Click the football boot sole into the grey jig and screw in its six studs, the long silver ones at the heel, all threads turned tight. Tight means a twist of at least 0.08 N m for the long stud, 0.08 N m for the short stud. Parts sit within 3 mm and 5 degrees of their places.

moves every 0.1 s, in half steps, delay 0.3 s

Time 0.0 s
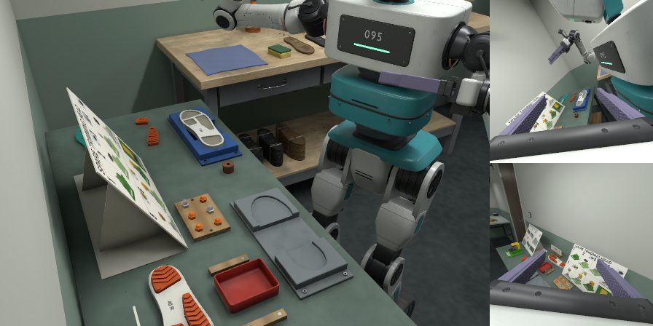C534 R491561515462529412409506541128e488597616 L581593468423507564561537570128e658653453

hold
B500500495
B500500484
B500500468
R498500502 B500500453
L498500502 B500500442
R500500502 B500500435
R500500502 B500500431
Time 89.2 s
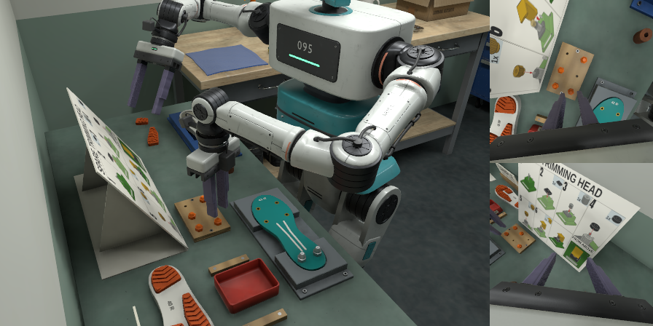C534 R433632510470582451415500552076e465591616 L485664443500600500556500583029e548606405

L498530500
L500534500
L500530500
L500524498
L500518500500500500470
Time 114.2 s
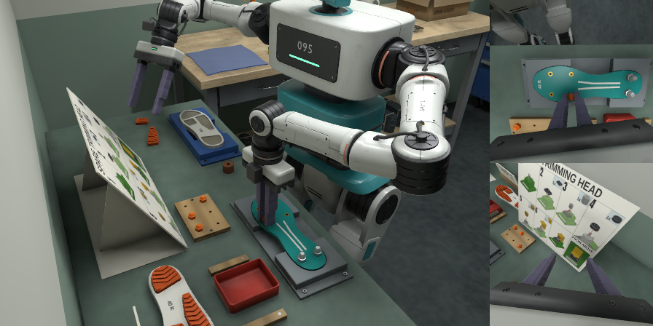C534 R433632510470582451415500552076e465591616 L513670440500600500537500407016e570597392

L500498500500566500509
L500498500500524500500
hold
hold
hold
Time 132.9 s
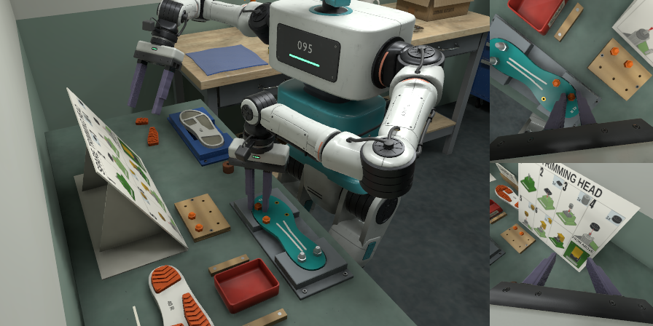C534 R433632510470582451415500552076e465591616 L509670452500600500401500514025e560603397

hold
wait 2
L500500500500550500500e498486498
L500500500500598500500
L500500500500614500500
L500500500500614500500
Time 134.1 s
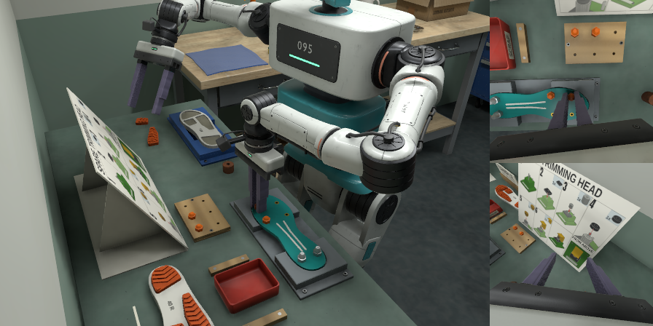C534 R433632510470582451415500552076e465591616 L509670452500600500465500594016e559599396

L500500500500616500500
L500500500500614500500
L500500500500614500500
L500500500500616500500
L500500502500616500500
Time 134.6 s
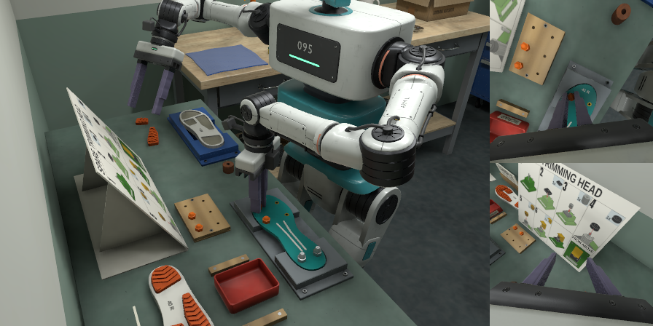C534 R433632510470582451415500552076e465591616 L509670452500600500559500581016e559597396

L500500502500616500500e500486498
L500500502500616500500
L500500502500614500500
L500500500502614500500
L500500500502616500500
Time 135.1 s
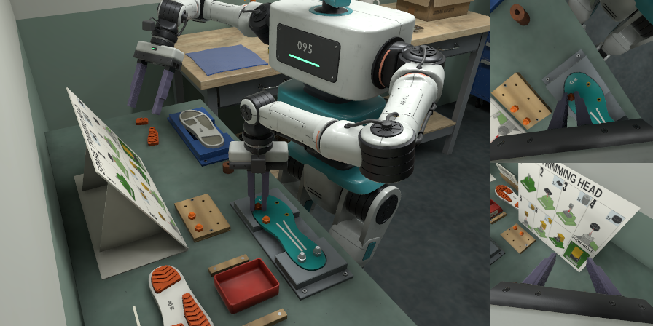C534 R433632510470582451415500552076e465591616 L509670452500600500597500475016e558593396

L502500500500616500500
L502500500500616500500
L502500500500616500500e498486500
L502500500500614500500
L502500500500606500510
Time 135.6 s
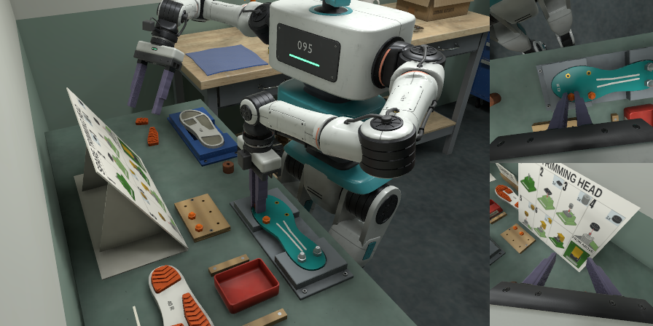C534 R433632510470582451415500552076e465591616 L509670452500600500533500406016e558592396

L502500500500566500509
L502500500500524500500
hold
hold
hold
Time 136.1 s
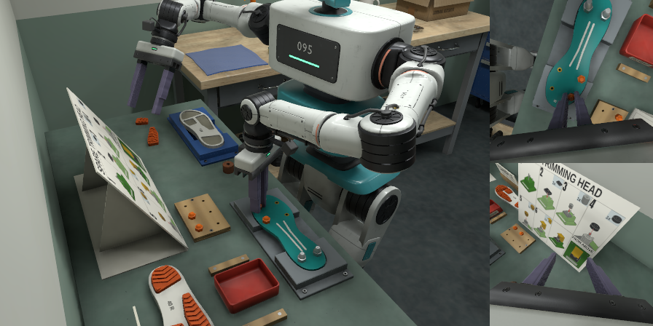C534 R433632510470582451415500552076e465591616 L509670452500600500443500418016e558590397

L498500500500452500500
L498500500500402500500
L500500500500386500500
L500500500500386500500
L500500500500384500500e500502500
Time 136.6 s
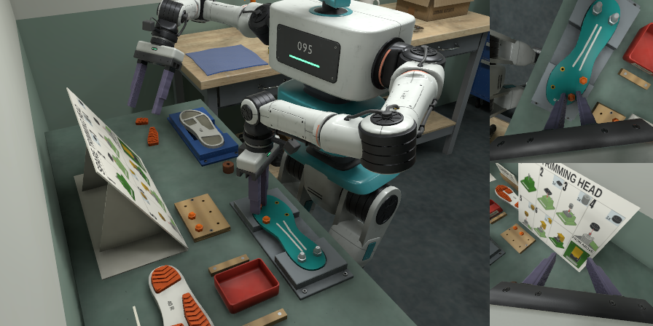C534 R433632510470582451415500552076e465591616 L509670452500600500464500407025e558591396

L500500500500384500500
L500500500500384500500
L500500500502384500500
L500498500500386500500
L500500500500386500500
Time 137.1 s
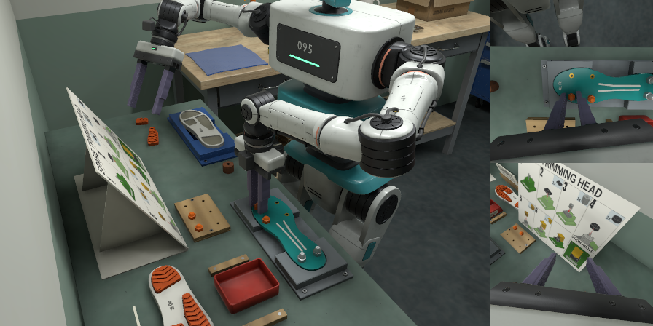C534 R433632510470582451415500552076e465591616 L509670452500600500574500432025e558593396

L500500500500384500500e502504500
L500500500500384500500
L500500500500386500500
L500500500500386500500
L500500500500384500500
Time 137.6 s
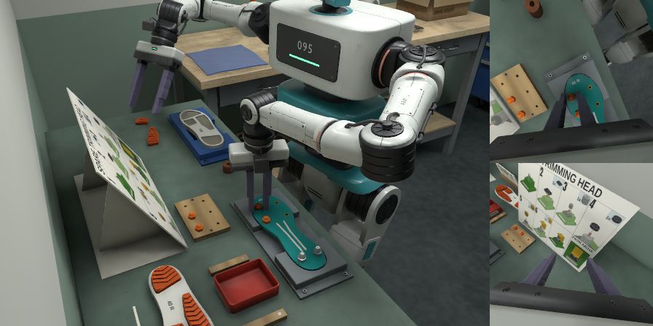C534 R433632510470582451415500552076e465590616 L509670452500600500594500534025e559595396

L500500500500384500500
L500500500500386500500e502506500
L500502500498386500500
L500500500498384500500
L500500502500384500500
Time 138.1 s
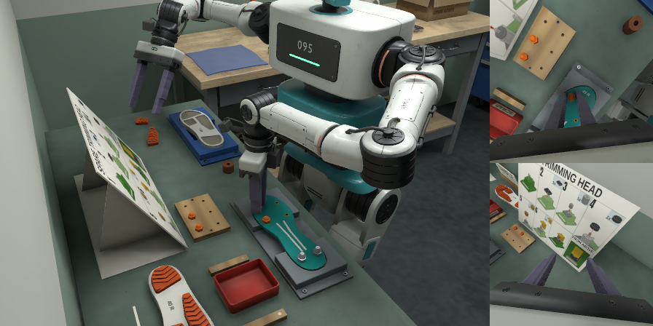C534 R433632510470582451415500552076e465590616 L509670452500600501513499599025e559598396

L500500500500384500500
L500500500500386500500e502508500
L500500500500386500500
L500500500500392500475
L500500500500432500500
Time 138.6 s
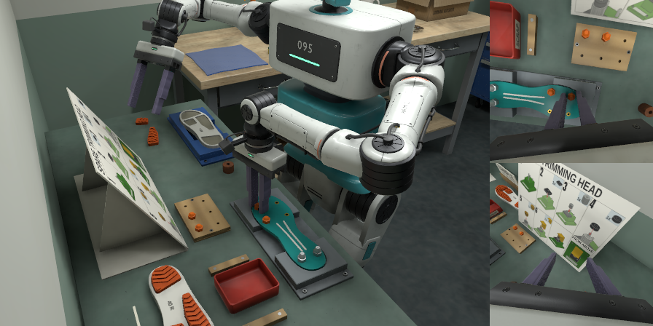C534 R433632510470582451415500552076e465591616 L509670452500600500418500558025e560601397

L500500500
hold
hold
hold
hold
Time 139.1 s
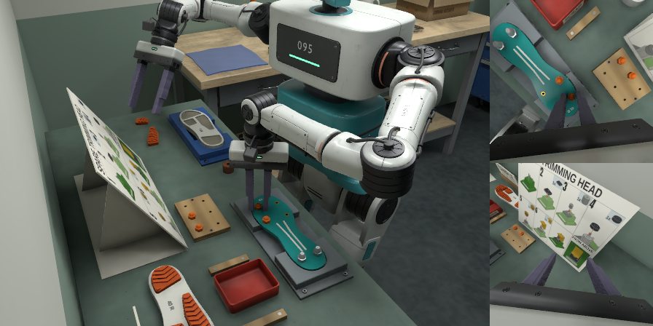C534 R433632510470582451415500552076e465591616 L509670452500600500400500510016e560603397

hold
L500500500500548500500
L500500500500596500500
L500500500500614500500
L500500500500614500500e498484498
L500500500500614500500
L500500500500616500500
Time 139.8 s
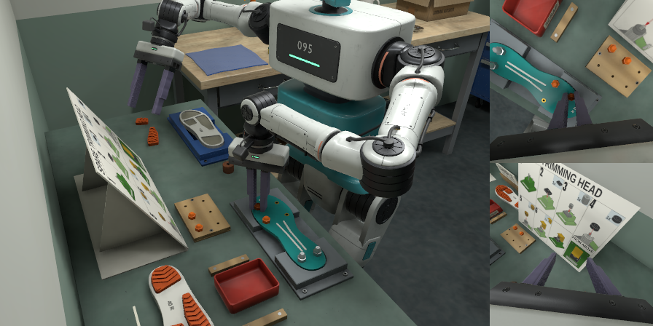C534 R433632510470582451415500552076e465591616 L509670452500600500415500553016e560601397

L500500500500616500500
L500500500500616500500
L500500500500616500500e498482498
L500500500500614500500
L500500500500614500500
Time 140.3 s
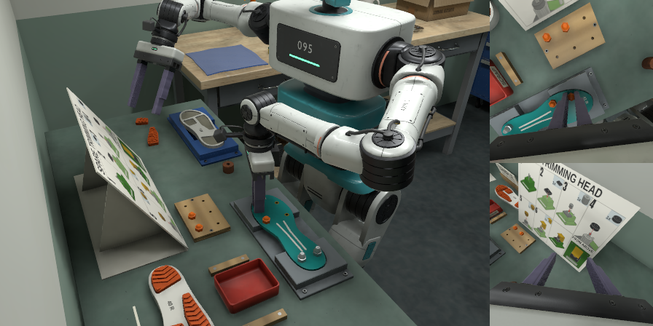C534 R433632510470582451415500552076e465591616 L509670452500600500508500600016e559598396

L500500500500616500500
L500500502500616500500
L500500502500614500500
L500500502500616500500
L500500502502616500500
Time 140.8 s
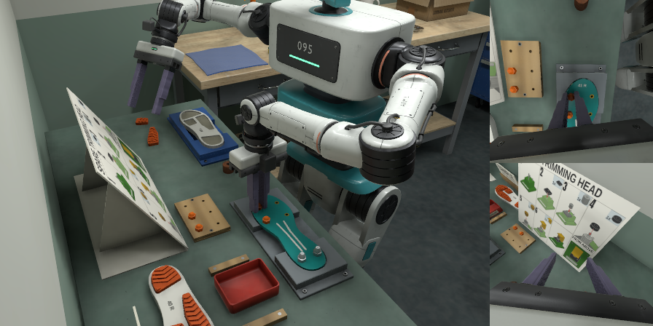C534 R433632510470582451415500552076e465591616 L509670452500600500587500549016e558595396

L500500502502616500500e502486498
L500500502500614500500
L502500502500614500500
L502500502500616500500
L502500500500616500500
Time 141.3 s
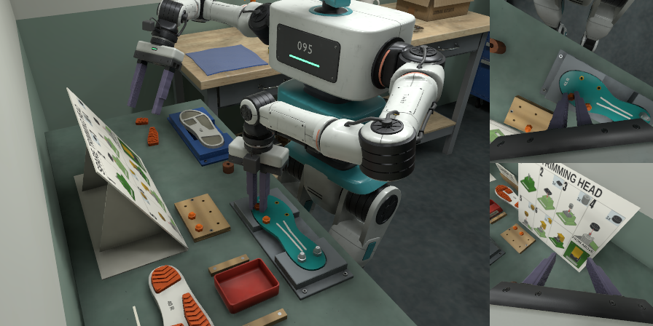C534 R433632510470582451415500552076e465591616 L509670452500600500577500436016e558592396

L502500500500616500500
L502500500500614498500
L502500500500606498510
L502498500500568500509
hold
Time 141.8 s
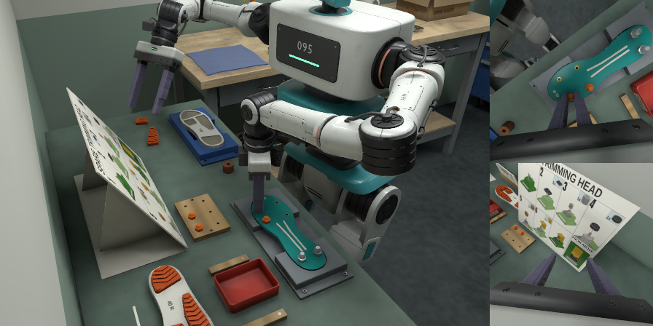C534 R433632510470582451415500552076e465591616 L509670452500600500479500402016e558591396

hold
hold
hold
hold
hold
